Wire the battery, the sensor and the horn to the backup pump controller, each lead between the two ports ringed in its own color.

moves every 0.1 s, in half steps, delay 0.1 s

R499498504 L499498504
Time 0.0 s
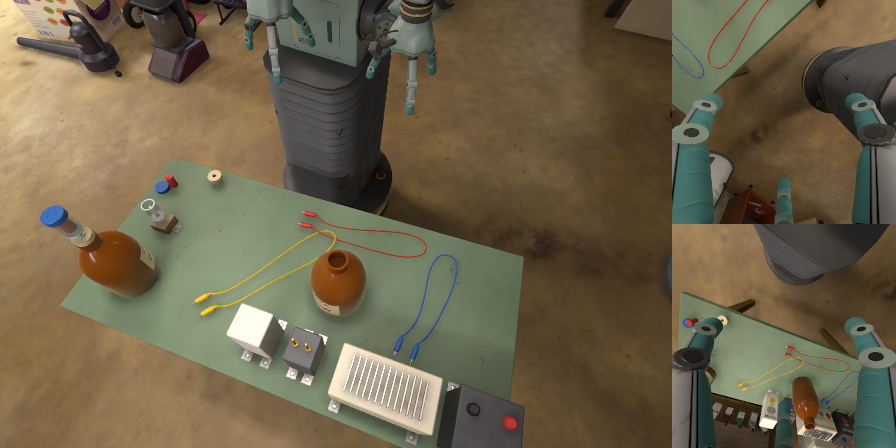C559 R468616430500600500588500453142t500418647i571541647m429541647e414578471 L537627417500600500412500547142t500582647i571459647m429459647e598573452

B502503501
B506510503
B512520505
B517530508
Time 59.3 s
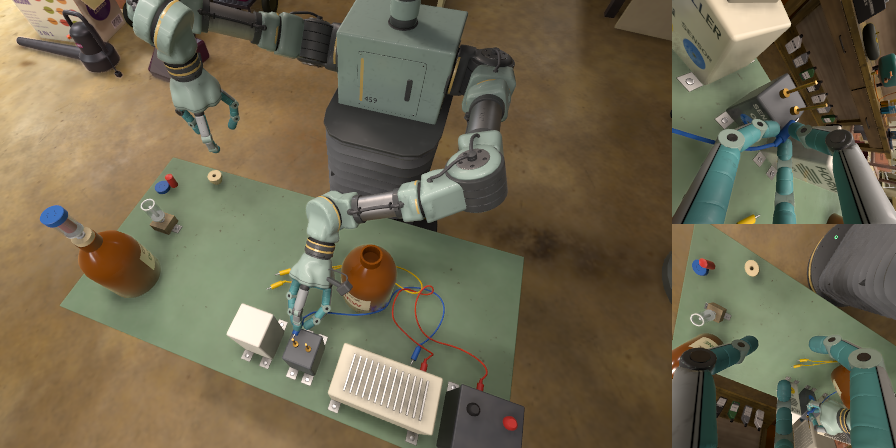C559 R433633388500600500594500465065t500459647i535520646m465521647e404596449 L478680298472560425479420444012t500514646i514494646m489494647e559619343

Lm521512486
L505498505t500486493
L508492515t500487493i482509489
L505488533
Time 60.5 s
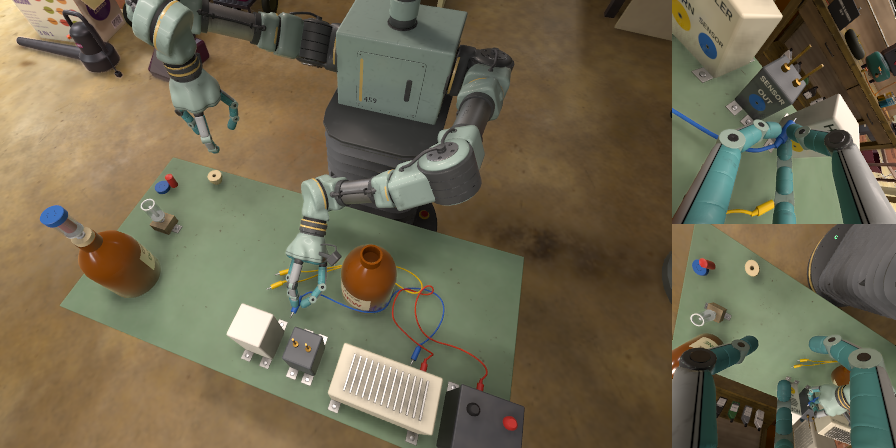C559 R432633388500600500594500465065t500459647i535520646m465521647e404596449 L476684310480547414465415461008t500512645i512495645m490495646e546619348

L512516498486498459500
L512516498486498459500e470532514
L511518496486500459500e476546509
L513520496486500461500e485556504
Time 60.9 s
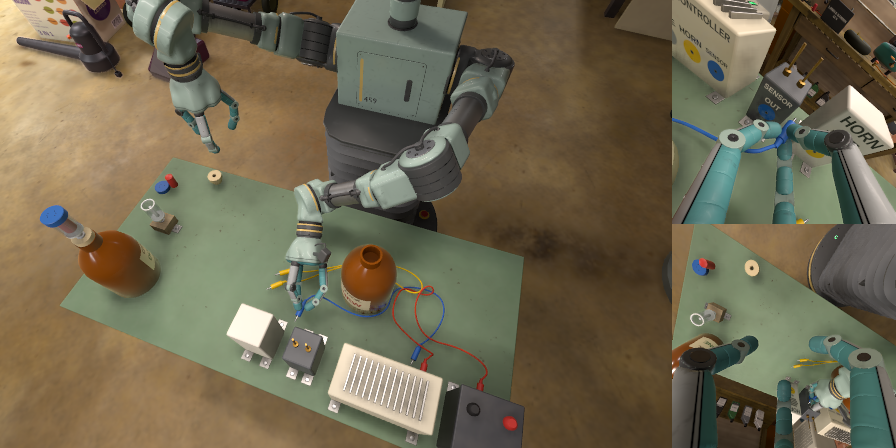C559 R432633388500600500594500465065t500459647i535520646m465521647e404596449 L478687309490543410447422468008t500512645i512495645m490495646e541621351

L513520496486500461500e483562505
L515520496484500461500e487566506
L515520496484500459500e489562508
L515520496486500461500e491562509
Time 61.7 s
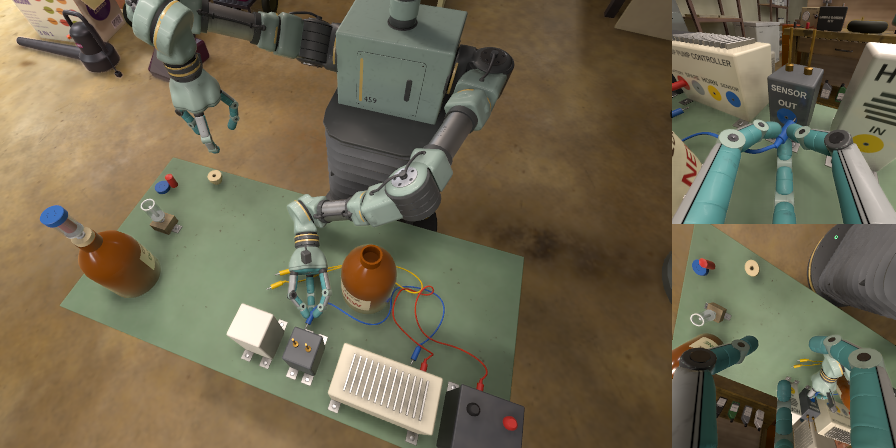C559 R432633388500600500594500465065t500459647i535520646m465521647e404596449 L483695306508527404415452480008t500512645i512495645m490495646e539645352

L515510496i481508489m520511487
L508504499
L504500501500500500500
hold
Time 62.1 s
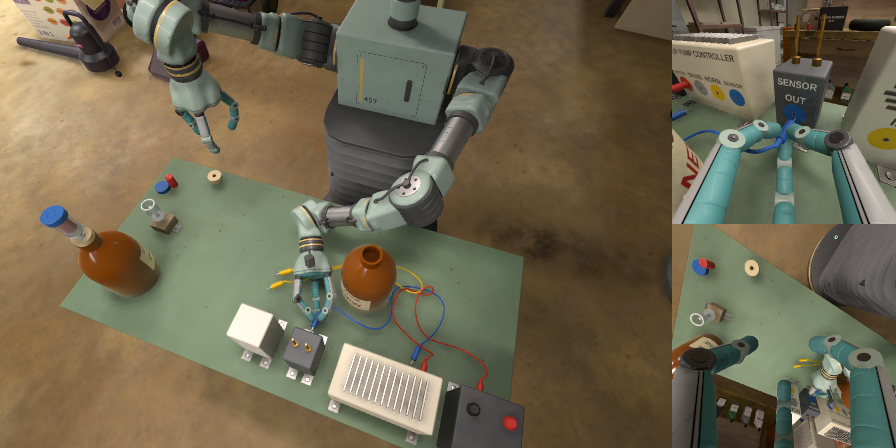C559 R433633388500600500594500465065t500459647i535520646m465521647e404596449 L485698305508526404414453480008t500512645i512495645m490495646e540646352

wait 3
L504496503
hold
L506496503
hold
hold
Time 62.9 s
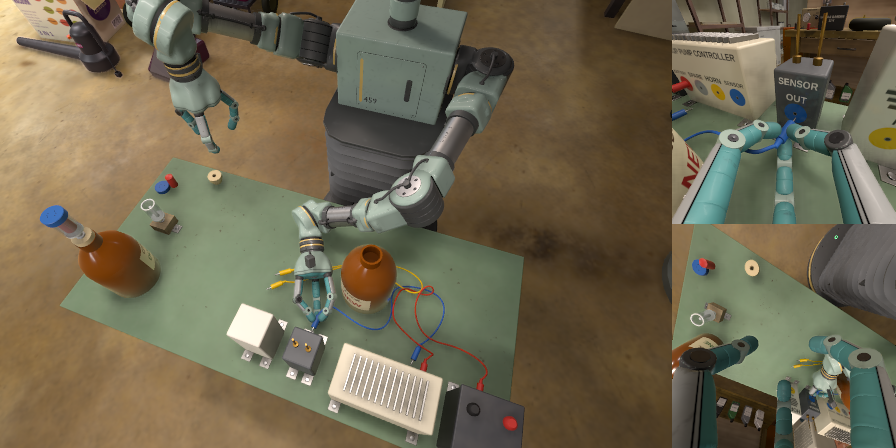C559 R432633388500600500594500465065t500459647i535520646m465521647e404596449 L485698305508526404414453480008t500512645i512495645m490495646e540646352

hold
L500496498500492500500
L499494496500486500500
L499494496500486500500
L501496496
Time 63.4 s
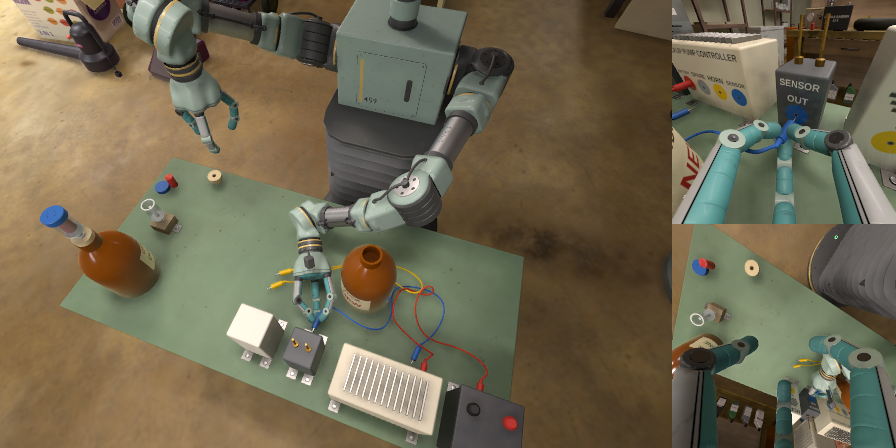C559 R433633388500600500594500465065t500459647i535520646m465521647e404596449 L485698305512526404415453477008t500512645i512495645m490495646e538647353

L501498496
L501498494
L501498494
L499498494
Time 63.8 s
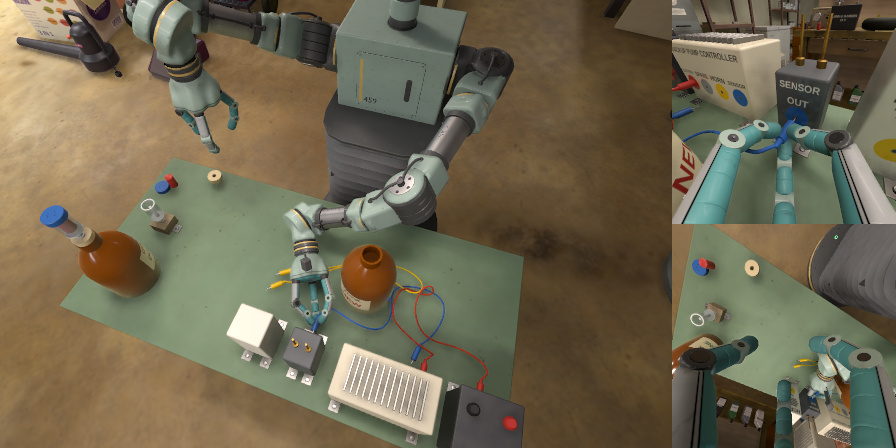C559 R432633388500600500594500465065t500459647i535520646m465521647e404596449 L485698304515526405416453474008t500512645i512495645m490495646e537647354

L501498496
hold
hold
L503496496t500486492i480509487m522513484
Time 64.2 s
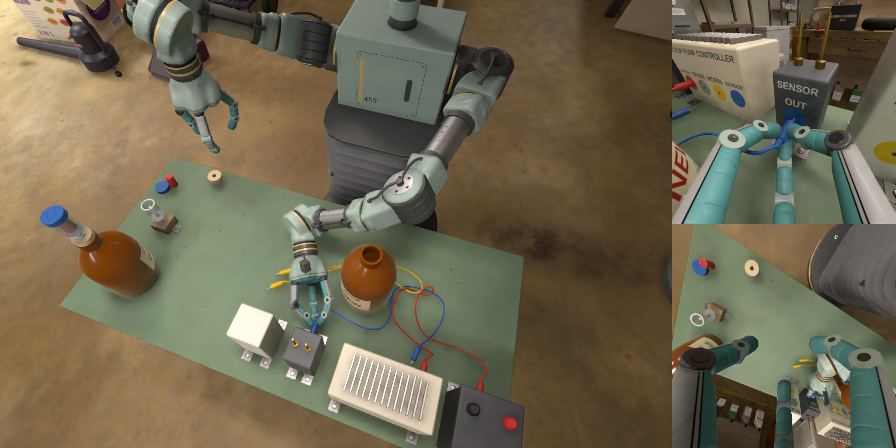C559 R432633388500600500594500465065t500459647i535520646m465521647e404596449 L484698303515526405416453474008t500512645i512495645m490495646e537648354

L499496492t500485492
L496496485
L495496483i480510487
L495494481
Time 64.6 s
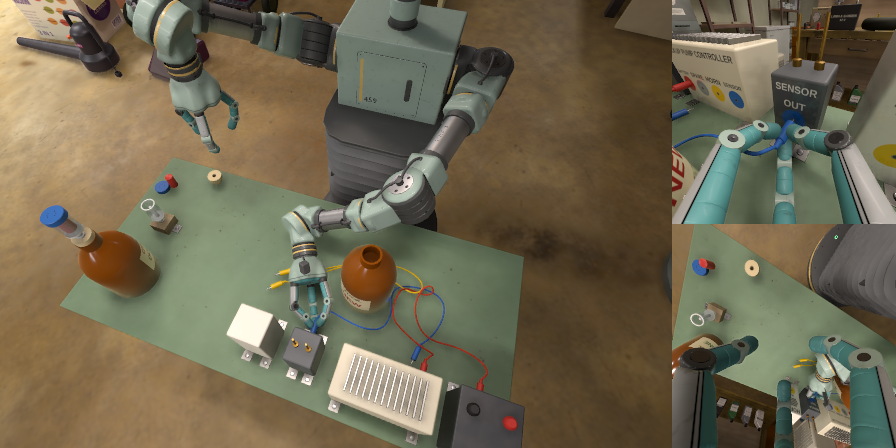C559 R432633388500600500594500465065t500459647i535520646m465521647e404596449 L484698302515526405416453474008t500511645i512494645m490495646e536648354

L495494479498500502500
hold
Lt500489493
hold
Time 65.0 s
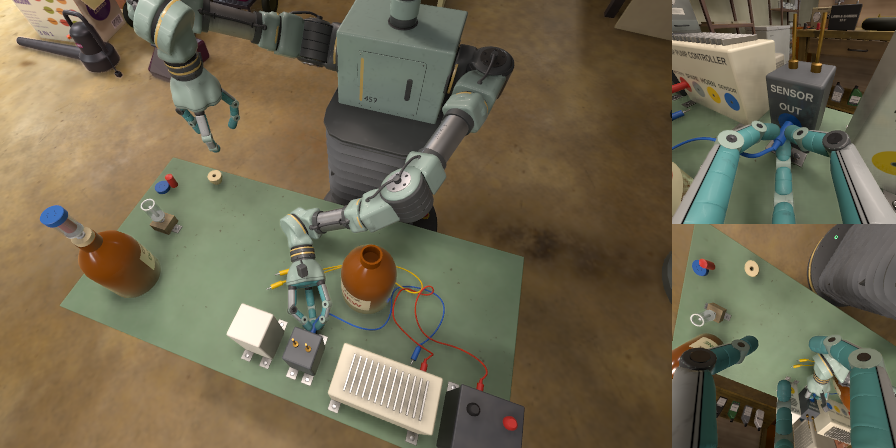C559 R433633388500600500594500465065t500459647i535520646m465521647e404596448 L483698300515526405416453474007t500509644i512492645m490493646e535648355

hold
hold
L503496496t500494497i489507494m512508493
L504496503t500500501i499500500m501500500
Lt500501500i501499500m499499500
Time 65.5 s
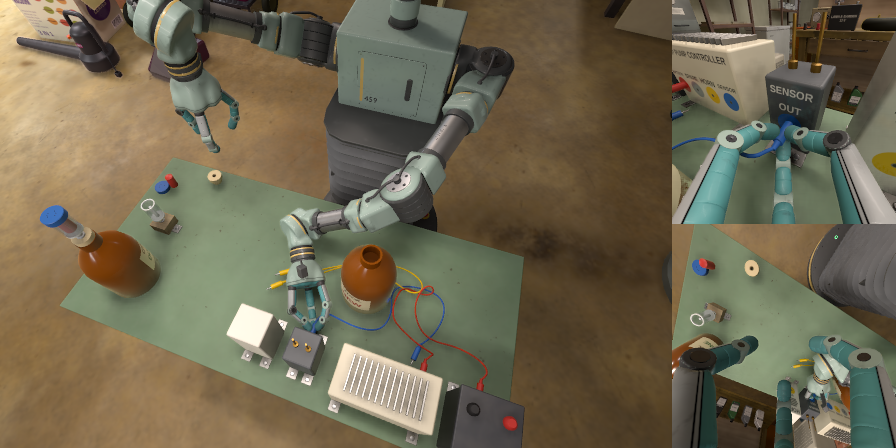C559 R433633388500600500594500465065t500459647i535520646m465521647e404596448 L483698300515526405416453474008t500509644i512492645m490493646e535648355

L501496504t500502500i502499500m498499500
L500492516t500503499i502499499m497499499
L495486534t500503500i502499500
L488468553502504502500
